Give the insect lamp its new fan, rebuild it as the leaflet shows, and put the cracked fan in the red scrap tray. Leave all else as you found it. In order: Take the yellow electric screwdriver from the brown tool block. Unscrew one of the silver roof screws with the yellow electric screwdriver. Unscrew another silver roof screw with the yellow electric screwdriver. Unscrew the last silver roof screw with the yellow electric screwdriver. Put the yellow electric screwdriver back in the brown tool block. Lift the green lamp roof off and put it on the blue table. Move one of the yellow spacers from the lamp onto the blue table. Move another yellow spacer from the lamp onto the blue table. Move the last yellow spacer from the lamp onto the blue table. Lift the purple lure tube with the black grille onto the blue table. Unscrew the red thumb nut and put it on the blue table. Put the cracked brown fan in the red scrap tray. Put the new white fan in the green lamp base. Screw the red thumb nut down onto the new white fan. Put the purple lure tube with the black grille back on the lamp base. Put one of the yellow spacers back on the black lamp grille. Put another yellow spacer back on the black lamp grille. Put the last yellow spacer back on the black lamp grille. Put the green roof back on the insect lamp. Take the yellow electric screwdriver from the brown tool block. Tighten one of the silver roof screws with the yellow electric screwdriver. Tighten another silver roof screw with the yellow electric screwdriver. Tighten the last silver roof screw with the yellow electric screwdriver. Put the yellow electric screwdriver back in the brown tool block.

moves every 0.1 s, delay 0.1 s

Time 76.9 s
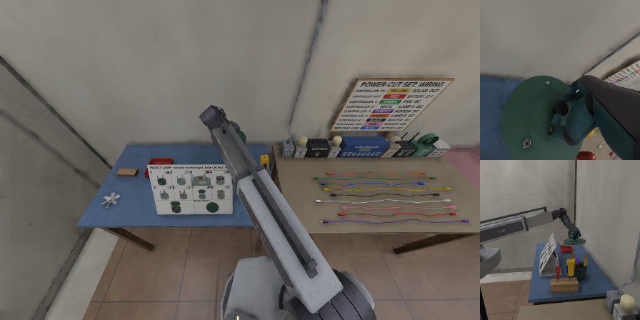C550 R487643407500600499562500578006t518529604i518565605m507533570r492529564l483531557e486597363

R453497477500489501500
R453500476499490501500
R454500476499490501500
R454500477500490501500
R453500477500490501500
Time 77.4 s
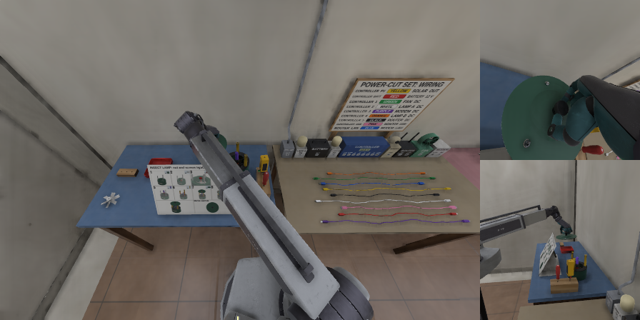C550 R462641394500600499546501589006t518529604i518565605m507533570r492529564l483531557e469595350

R453500477499490500500
R453499477499490500500
R453499477499490501500
R453500476499490501500
R454500476499490501500
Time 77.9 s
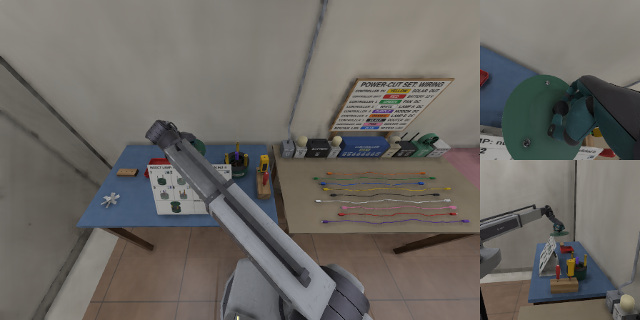C550 R436641382500600498529502596005t518529604i518565605m507533570r492529564l483531557e451595339

R454500477500490501500
R454499477500490501500
R454499477499490501500
R454499477499490501500t501510496i502492497l501500500
R454500477500490501500
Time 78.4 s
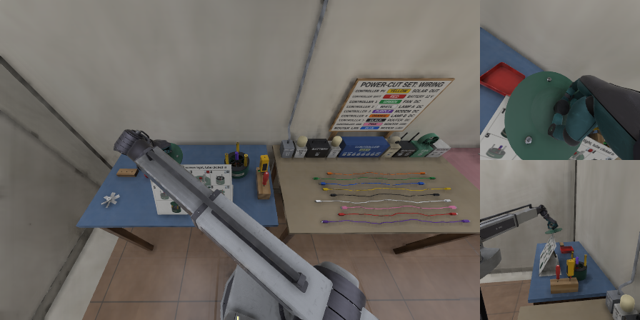C550 R410641369500600497511503599003t517529604i518563604m507533570r492529564l483531557e433594328

R454500476500490501500
R454499477499490501500
R453499477499490501500i501490495
R453499477499490501500
R454500477500490501500
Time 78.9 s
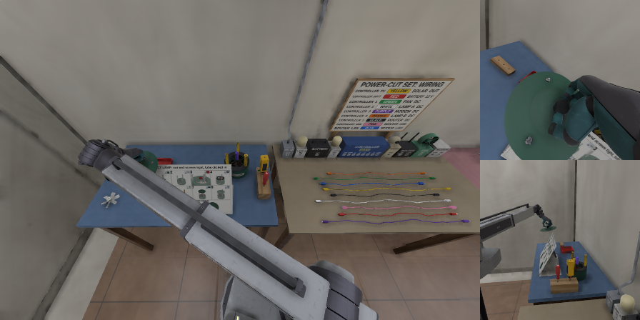C550 R384642357501600497492503600003t518531604i519564605m507533570r492529564l483531556e413594319

R456506478500489501500
R458514478499488501500
R465526482499488501500
R474538488500489501500
R486547493500490501500
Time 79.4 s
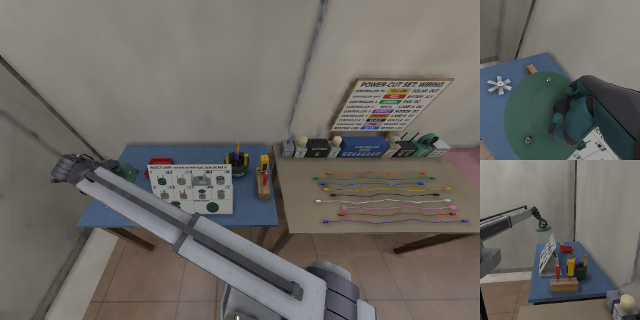C550 R357651346501600496472504596003t518531604i519564605m507533570r492529564l483531556e391600311

R495551497499490501500
R501553500499491501500
R503553501499492501500
R503553501500492501500
R502553501500492501500
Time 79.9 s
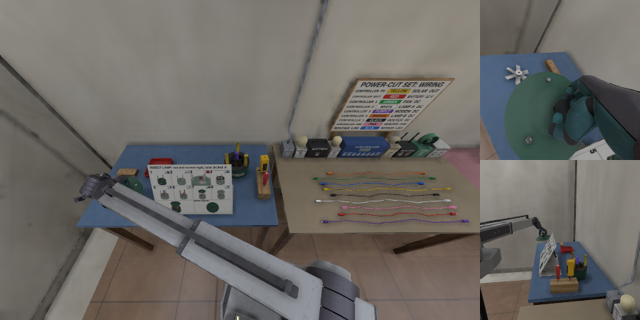C550 R354679344502600496456505590003t518531604i519564605m507533570r492529564l483531556e391624312

R502553501500492501500
R502552501500492501500
R502546501499493501500
R502539501499494501500
R502526501500495500500
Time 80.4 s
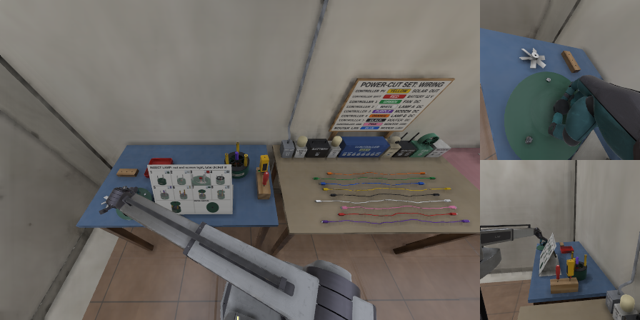C550 R354706344501600495443505582003t518531604i519564605m507533570r492529564l483531556e394648314

R502515500
R501506500500499501500
hold
hold
hold
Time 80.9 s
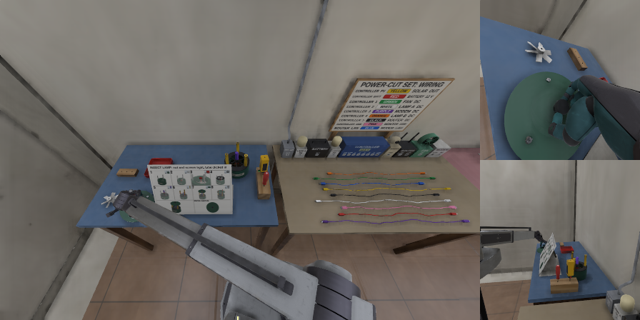C550 R354713344501600495440504580003t518531604i519564605m507533570r492529564l483531556e395656315

hold
hold
R501498501
hold
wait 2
R501504500
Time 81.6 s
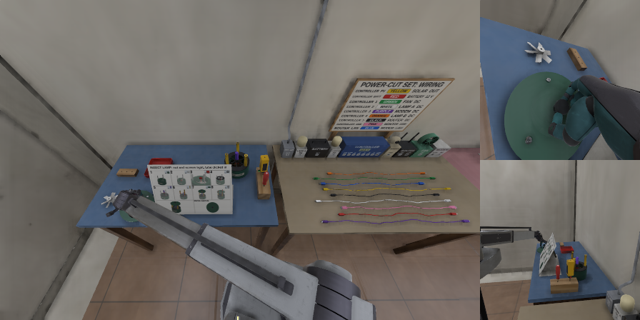C550 R354712344501600495440504580003t518531604i519564605m507533570r492529564l483531556e395656315

R501510500
R501511500
R501509500
R501505501
R501502501t501506498i500492496
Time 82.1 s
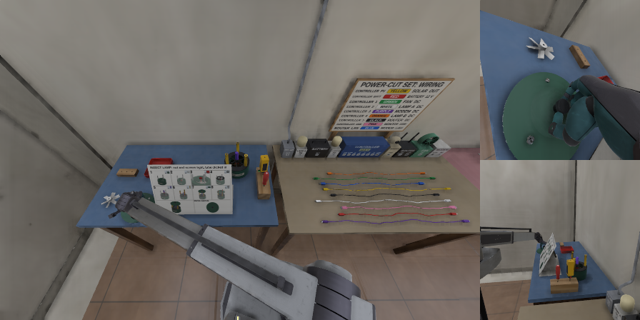C550 R354717344501600495440505580002t518532603i519564606m507533570r492529564l483531556e395659315

Rt500502500i500497499r500500499
R501500500t500499501i501500500r500500499
Ri501500499r499500500
Rt500498500r499500500
Rt500498500i500500499r500501500
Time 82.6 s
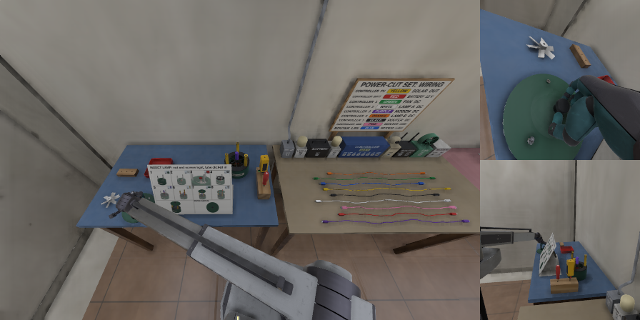C550 R354717344501600495440505580004t518531604i519567607m507533570r492529564l483531556e394660315

Rt500496500i500502500r500500499
Rt499493500i499507499m500500505r500500503l500499503
Rt499491502i498510499m500502509r500499506l500500509
Rm500502509r499501510l500500507
Ri499503500m499503509
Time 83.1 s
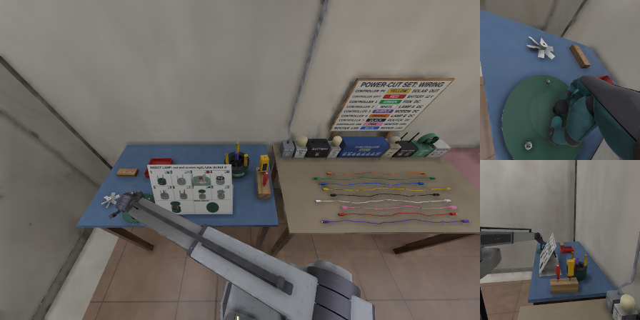C550 R354717344501600495440504580020t517521605i517576605m507534578r492529571l483530563e394660315

Rm499502507r499502505l500502507
Rm500501506r500502504
Rl500501503
Rm500501502l500501502
Rl500501502
hold
R501498500
R501492500m500501501l500500501
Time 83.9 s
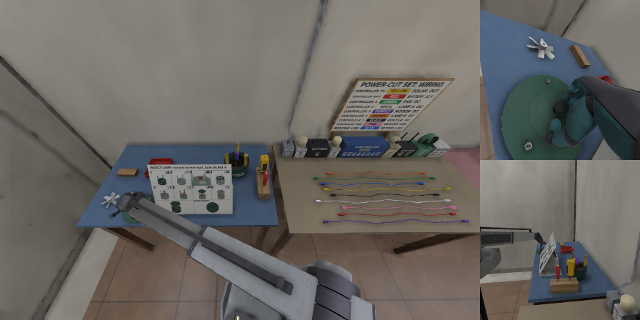C550 R354717344501600495440504580022t517520606i517576606m506536586r492532578l482532570e394660315

R501485500m500500501
R501478501
R501475501
R501479500
R501484500
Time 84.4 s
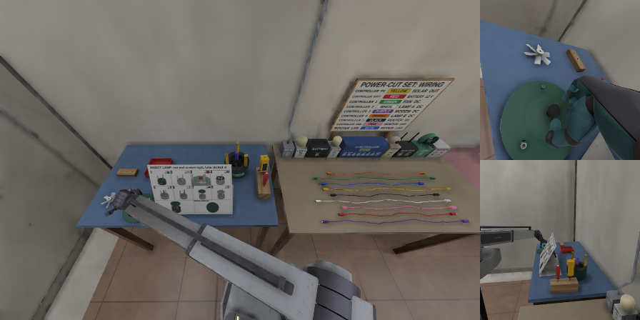C550 R354708344501600495440504580022t517520606i517576606m506536587r492532578l482532570e395651315

R501492500
hold
hold
Rt500500501i500501501
Rt500496505i498507508
R502499501t502486513i498517513
